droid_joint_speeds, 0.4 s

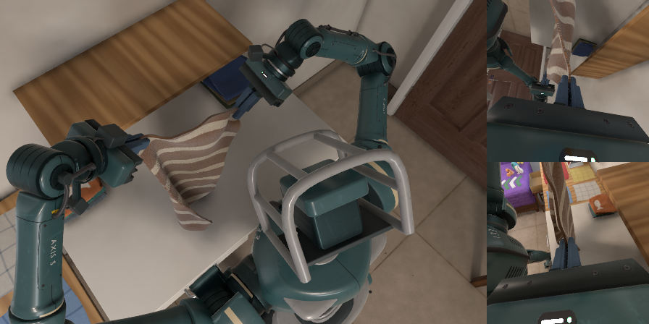R joints 109 51 -59 113 128 -73 -10, 342 -67 1222, 12 77 -63, 99 -8 8, 3. L joints 144 52 -90 90 -37 87 155, 360 151 1321, 22 -66 -72, 98 18 13, 3. Torso joints 325. Base. Camera 2 221 1891, 32 -29 -90, -66 -75 1

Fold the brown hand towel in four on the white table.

[0.47, -0.19, -0.02, -0.49, 0.20, -0.71, -0.09, 1.00, -0.02, 0.03, 0.09, 0.14, 0.15, -0.03, -0.06, 1.00, -0.007, 0.000, 0.000, 0.000]
